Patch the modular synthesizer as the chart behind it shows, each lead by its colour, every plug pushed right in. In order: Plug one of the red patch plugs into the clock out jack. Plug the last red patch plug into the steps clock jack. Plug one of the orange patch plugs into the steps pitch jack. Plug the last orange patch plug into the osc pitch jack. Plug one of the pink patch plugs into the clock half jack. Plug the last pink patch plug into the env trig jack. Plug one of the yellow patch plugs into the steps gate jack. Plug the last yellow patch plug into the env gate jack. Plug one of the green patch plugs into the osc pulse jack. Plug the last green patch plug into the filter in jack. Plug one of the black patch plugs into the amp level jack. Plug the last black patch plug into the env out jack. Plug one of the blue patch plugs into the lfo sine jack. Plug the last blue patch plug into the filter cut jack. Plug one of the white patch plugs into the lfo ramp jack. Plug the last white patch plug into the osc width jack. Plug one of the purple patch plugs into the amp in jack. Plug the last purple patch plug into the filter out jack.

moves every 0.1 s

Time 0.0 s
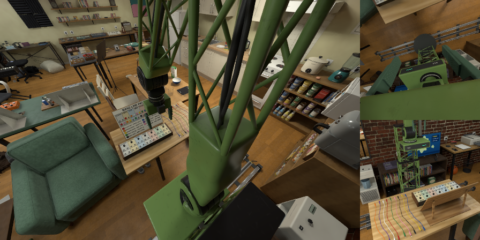C547 R471616353500600500584500554104e510464292 E464547

hold
R500501500
R500503500e500503500
R500506500e500507499
R500510500e501511499
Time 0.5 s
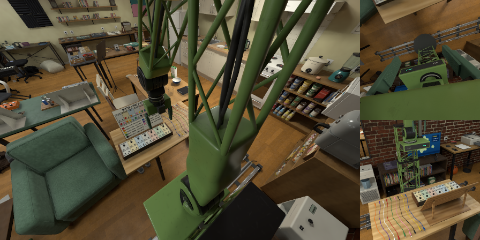C547 R471616353500600500584500554104e510464292 E464547

R500513500e500514499
R500516500e500517499
R500519500e500519499
R500522500e499521501
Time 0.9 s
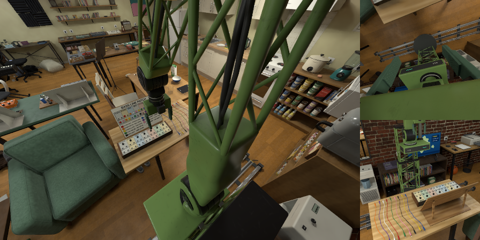C547 R471616353500600500584500554104e510465292 E464547

R500524500e498521503
R500525500e497521505
R500522500e499520502
R500521500e500520501
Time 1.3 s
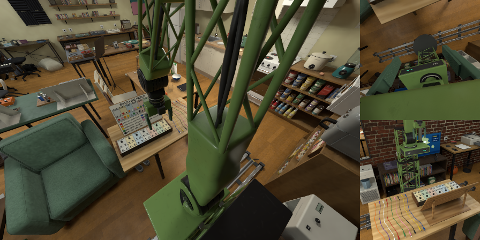C547 R471618353500600500584500554104e509465294 E464547

R500520500e500520500
R500520500e500520500
R500519500e501520499
R500520500e500520499
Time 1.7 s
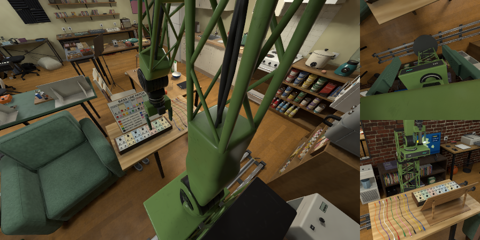C547 R471618353500600500584500554104e509465294 E464547

R500521500e500521500
R500520500e500521499
R500520500e500521500
R500520500e500520500
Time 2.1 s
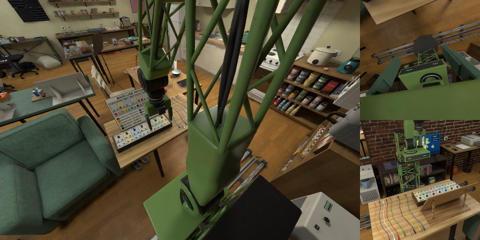C547 R471618353500600500584500554104e509464294 E464547

R500520500e500520500
R500519500e500520499
R500519500e501520499
R500520500e500520499
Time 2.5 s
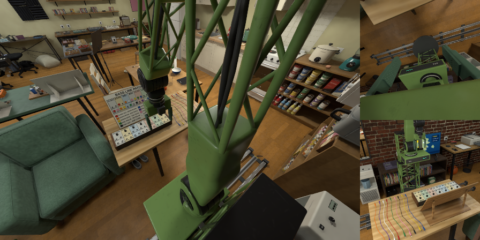C547 R471618353500600500584500554104e509464293 E464547

R500522500e499520501
R500521500e499521501
R500520500e500520500
R500519500e500520499
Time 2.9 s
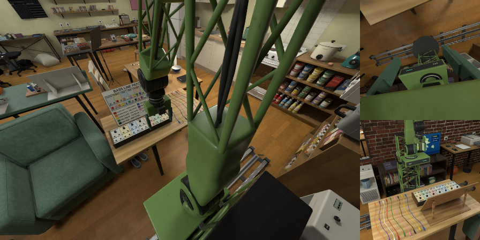C547 R471618353500600500584500554104e509464294 E464547

R500519500e501520499
R500519500e501520499
R500521500e500520501
R500521500e500521500
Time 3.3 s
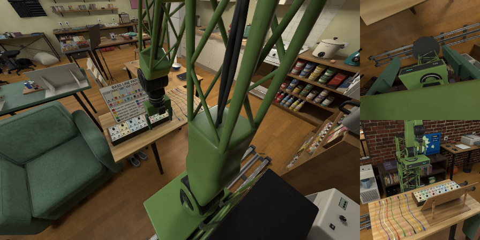C547 R471618353500600500584500554104e509464294 E464547

R500521500e500521500
R500521500e500521500
R500522500e500521500
R500521500e500521500
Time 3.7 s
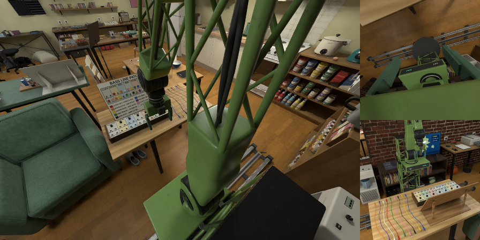C547 R471618353500600500584500554104e509465294 E464547

R500520500e500521499
R500521500e500521500
R500520500e501521499
R500521500e500521500
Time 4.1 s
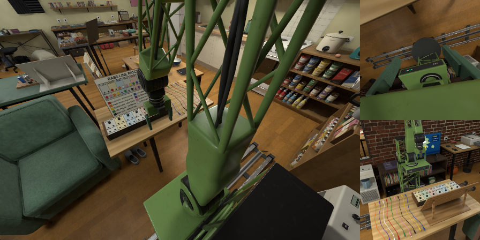C547 R471618353500600500584500554104e509464293 E464547

R500520500e500521500
R500520500e500520500
R500520500e500520500
R500520500e500520500
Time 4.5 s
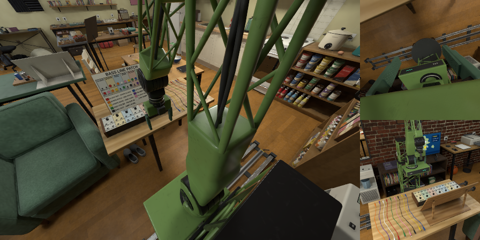C547 R471618353500600500584500554104e509464294 E464547

R500519500e501520499
R500516500e503520496
R500513500e504519494
R500510500e502514496
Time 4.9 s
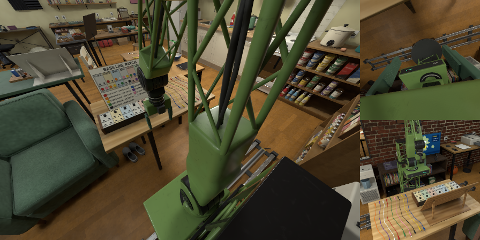C547 R471616353500600500584500554104e510464292 E464547

R500507500e500508500
R500504500e499503501
hold
hold
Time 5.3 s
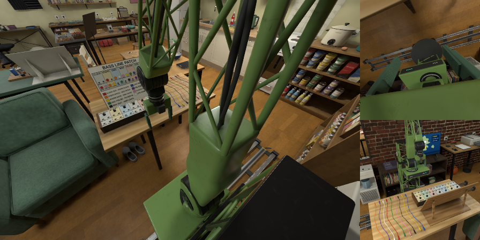C547 R471616353500600500584500554104e511464292 E464547

hold
R500498500e499497501
R500491500e500490501
R500483500e500483500
R500478500e501479499
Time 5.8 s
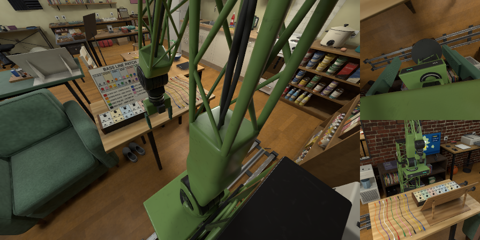C547 R471616353500600500584500554104e511463291 E464547

R500477500e501479499
R500481500e499479502
R500489500e497485504
hold
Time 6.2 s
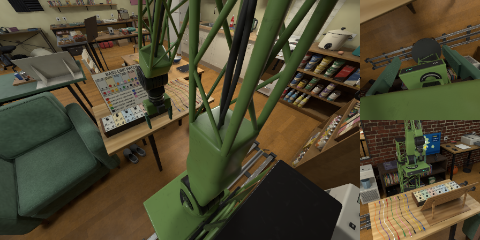C547 R471616353500600500584500554104e510463292 E464547

hold
hold
hold
hold
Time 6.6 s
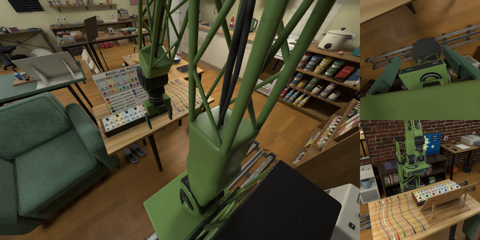C547 R471616353500600500584500554104e510463292 E464547

B500502497
B500507485
B500515469
B500523453
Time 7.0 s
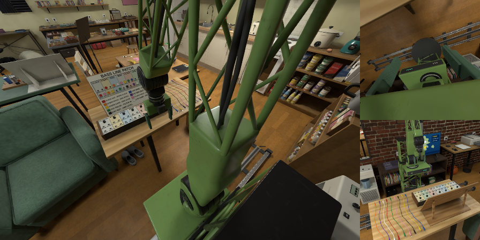C547 R471616353500600500584500554104e511464292 E464547

B499529442
B497531435
B496531434
B495529439
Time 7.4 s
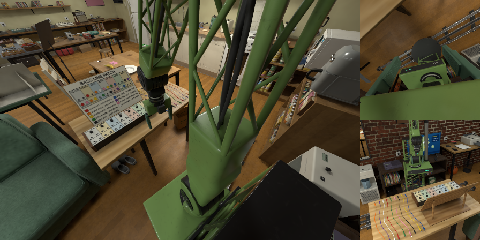C547 R471616353500600500584500554104e510464292 E464547

B494525448
B495518462
B497510478
hold
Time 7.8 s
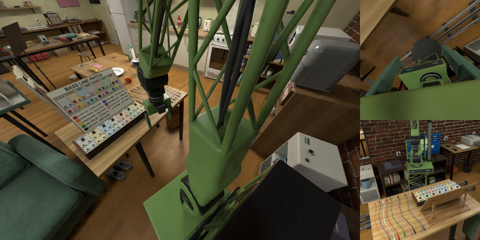C547 R471616353500600500584500554104e510463292 E464547

hold
hold
hold
hold
R500502506499499499460
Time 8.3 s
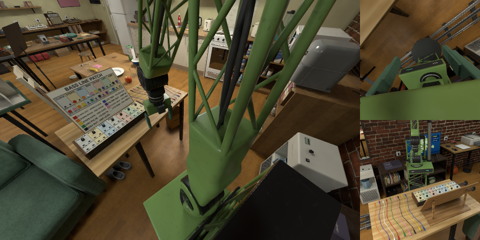C547 R471616353500600500584500554104e510464292 E464547

R500505514498499498460
R499510526496498496460
R499513536495497495460
R498516546494496494460
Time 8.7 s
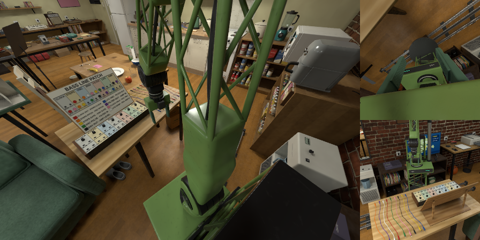C547 R470619362504600496583499556073e503465306 E464547

R499517550493495493460
R499518552493495492471
R499518553493495492500
R500517553493495492500
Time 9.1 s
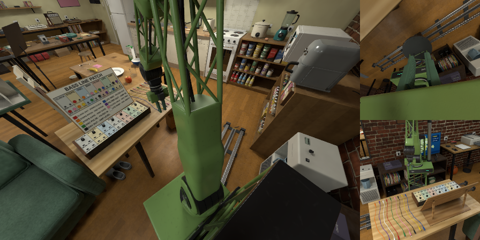C547 R470627383515598485578497562022e491473335 E464547

R499518554493495492500
R499518553493495492500
R499518553493495492500
R499517554493495492500
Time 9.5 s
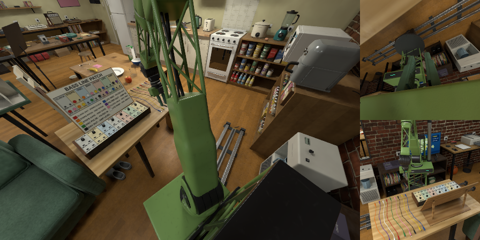C547 R470635410529592474573496569022e481486361 E464547

R499517554493495493500
R499518554493495493500
R499517554493495492500
R498517554493495492500
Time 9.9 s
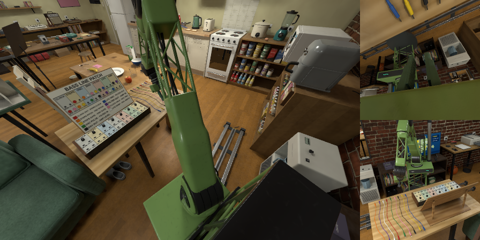C547 R470643434541585466567497574022e474502384 E464547

R499517554493494492500
R499517554493494492500
R499517554493495492500
R499515550494495493500
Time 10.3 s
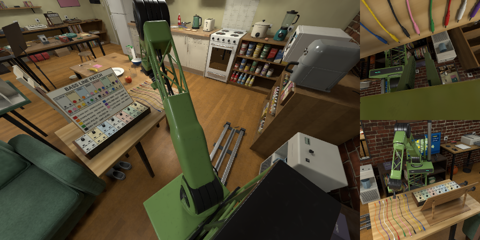C547 R470650457553575461561499579022e467523404 E464547

R499514544495496494500
R499509531496497495500
R500506520498497497500
R500501509499498498500
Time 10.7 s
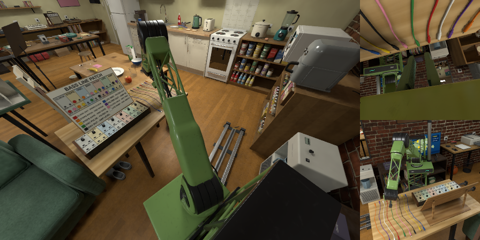C547 R469654471559569458557500582022e464537415 E464547

R500500503
hold
hold
hold
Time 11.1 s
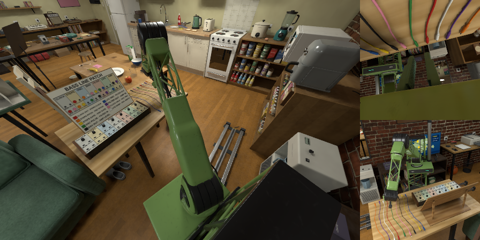C547 R469654473561568459556500583022e464538415 E464547

hold
E507498
E529490
E562478
E592468
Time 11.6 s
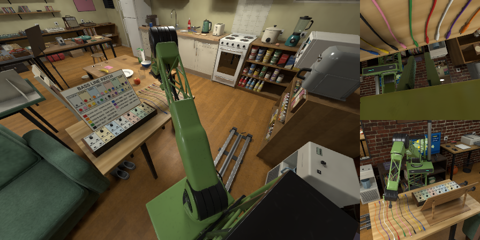C545 R485655473558568455562500579022e476539417 E467546

E607462
E602464
E577473
hold
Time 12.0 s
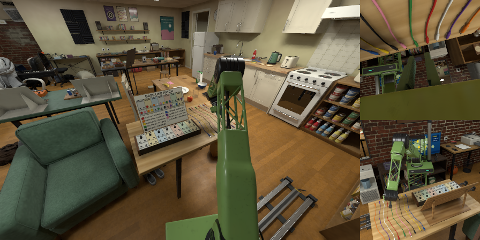C536 R596658450531568434591500542022e563542403 E494536

hold
hold
hold
hold
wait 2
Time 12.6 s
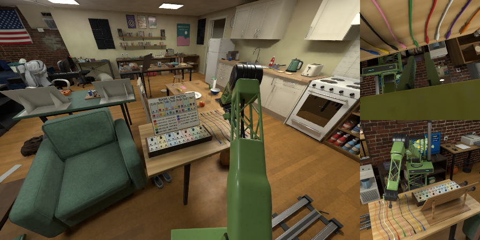C535 R611659442527568432593500536022e574543398 E498535

R504503496499500500500
R509506491498500499500
R517512484495500498500
R522516479493500497500
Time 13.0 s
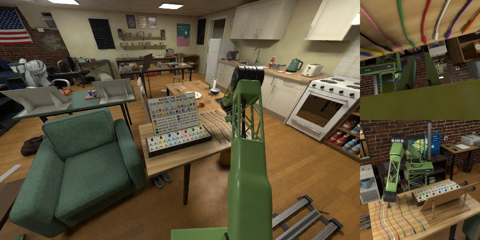C535 R616663437528564428593500536022e577544399 E498535

R523519479493500497500
R518518482495500498500
R511514490497500499500
R504508496498500499500
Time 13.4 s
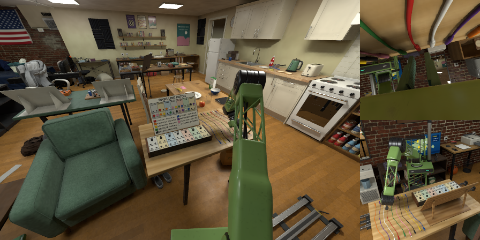C535 R623669431529558424593500536022e582550401 E498535

R501503499
hold
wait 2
R500501500
R500503500
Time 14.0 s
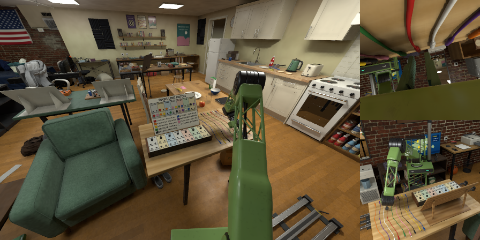C535 R623670431530558424593500536022e582551401 E498535

R500505500
R500505500
R500505500
R500506500
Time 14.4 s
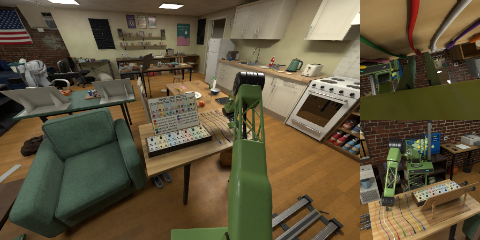C535 R623672431530557424593500536022e582552402 E498535

R500506500
R500505500
R500505500
R500506500
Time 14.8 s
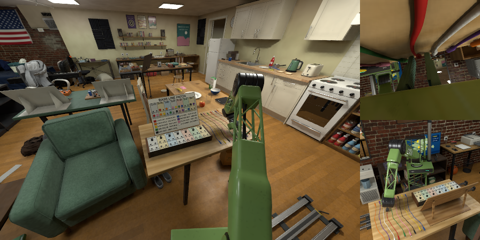C535 R623674431530557424593500536022e583553403 E498535

R500500500
hold
hold
hold
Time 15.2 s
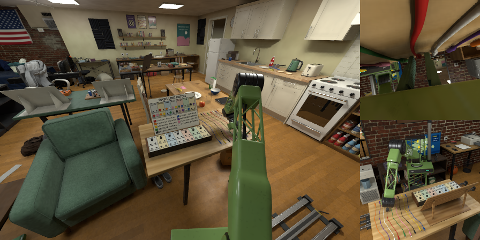C535 R623674431530557424593500536022e583553403 E498535

hold
hold
R500500500500500500496
R500500501500500500478
hold
